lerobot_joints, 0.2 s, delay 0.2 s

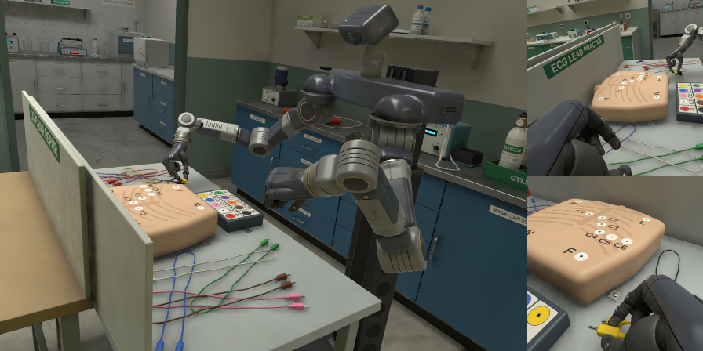R joints 60 57 -51 54 88 -91 -36, 509 -359 68, -27 47 -84, 87 49 -1, 2, tips 15 36 123, 16 59 124, 7 45 63, -10 43 56, -22 41 51. L joints 65 58 -29 84 99 -113 -17, 413 322 259, -18 -50 -85, -75 63 -21, 11, tips 15 -28 124, 15 -65 125, 6 -44 74, -10 -40 66, -21 -39 60. Torso joints 544. Base. Camera 753 1041 590, -35 -88 -33, -94 34 10
{"right_j1.pos": 60.4, "right_j2.pos": 56.6, "right_j3.pos": -51.2, "right_j4.pos": 54.5, "right_j5.pos": 88.4, "right_j6.pos": -91.1, "right_j7.pos": -35.6, "right_grip.pos": 2, "right_thumb_x.pos": 15.5, "right_thumb_y.pos": 35.5, "right_thumb_z.pos": 123.3, "right_index_x.pos": 15.8, "right_index_y.pos": 59.2, "right_index_z.pos": 124.3, "right_middle_x.pos": 6.6, "right_middle_y.pos": 44.9, "right_middle_z.pos": 63.1, "right_ring_x.pos": -9.9, "right_ring_y.pos": 42.7, "right_ring_z.pos": 55.9, "right_little_x.pos": -22.1, "right_little_y.pos": 41.4, "right_little_z.pos": 51.0, "left_j1.pos": 64.7, "left_j2.pos": 57.5, "left_j3.pos": -29.5, "left_j4.pos": 84.4, "left_j5.pos": 99.3, "left_j6.pos": -112.8, "left_j7.pos": -17.0, "left_grip.pos": 11, "left_thumb_x.pos": 14.9, "left_thumb_y.pos": -28.4, "left_thumb_z.pos": 124.3, "left_index_x.pos": 15.2, "left_index_y.pos": -64.7, "left_index_z.pos": 125.1, "left_middle_x.pos": 6.3, "left_middle_y.pos": -43.6, "left_middle_z.pos": 74.3, "left_ring_x.pos": -9.8, "left_ring_y.pos": -40.1, "left_ring_z.pos": 66.4, "left_little_x.pos": -21.3, "left_little_y.pos": -39.3, "left_little_z.pos": 60.0, "t1.pos": 543.6, "forward.pos": 0.0, "left.pos": 0.0, "turn_left.pos": 0.0}

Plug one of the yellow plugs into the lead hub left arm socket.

{"right_j1.pos": 70.4, "right_j2.pos": 51.8, "right_j3.pos": -58.9, "right_j4.pos": 92.8, "right_j5.pos": 67.9, "right_j6.pos": -83.8, "right_j7.pos": -20.0, "right_grip.pos": 0, "right_thumb_x.pos": 17.5, "right_thumb_y.pos": 51.6, "right_thumb_z.pos": 117.3, "right_index_x.pos": 18.8, "right_index_y.pos": 43.3, "right_index_z.pos": 118.3, "right_middle_x.pos": 6.6, "right_middle_y.pos": 45.0, "right_middle_z.pos": 63.0, "right_ring_x.pos": -10.0, "right_ring_y.pos": 42.9, "right_ring_z.pos": 55.7, "right_little_x.pos": -21.7, "right_little_y.pos": 41.7, "right_little_z.pos": 51.3, "left_j1.pos": 64.7, "left_j2.pos": 57.5, "left_j3.pos": -29.5, "left_j4.pos": 84.4, "left_j5.pos": 99.2, "left_j6.pos": -112.8, "left_j7.pos": -17.1, "left_grip.pos": 12, "left_thumb_x.pos": 14.9, "left_thumb_y.pos": -28.2, "left_thumb_z.pos": 124.2, "left_index_x.pos": 14.6, "left_index_y.pos": -64.8, "left_index_z.pos": 125.2, "left_middle_x.pos": 6.1, "left_middle_y.pos": -43.5, "left_middle_z.pos": 73.6, "left_ring_x.pos": -9.8, "left_ring_y.pos": -40.5, "left_ring_z.pos": 65.9, "left_little_x.pos": -21.1, "left_little_y.pos": -39.3, "left_little_z.pos": 60.2, "t1.pos": 543.9, "forward.pos": 0.0, "left.pos": 0.0, "turn_left.pos": 0.0}
